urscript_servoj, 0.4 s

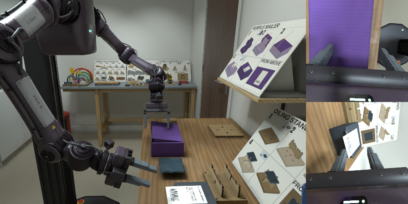R joints -23 65 -47 81 48 7 -14, 388 -466 135, 93 2 -36, 36 -8 93, 46. L joints 41 24 -72 75 -56 -22 28, 432 1 97, 0 -37 -93, -100 2 -1, 106. Torso joints 944. Base. Camera 381 -997 524, 3 96 -28, 100 -3 0
servoj([-0.3964, 1.1327, -0.8185, 1.4212, 0.8461, 0.1298, -0.2469]) # right
rq_move(149) # right
servoj([0.7078, 0.4164, -1.2568, 1.3166, -0.9716, -0.3826, 0.4874]) # left
rq_move(9) # left
set_torso([0.944])
set_base([0.000, 0.000, 0.0000])

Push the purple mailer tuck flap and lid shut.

servoj([-0.3646, 1.1297, -0.8267, 1.3802, 0.8174, 0.1403, -0.3058]) # right
servoj([0.7216, 0.3722, -1.2519, 1.2194, -1.0164, -0.3331, 0.4851]) # left
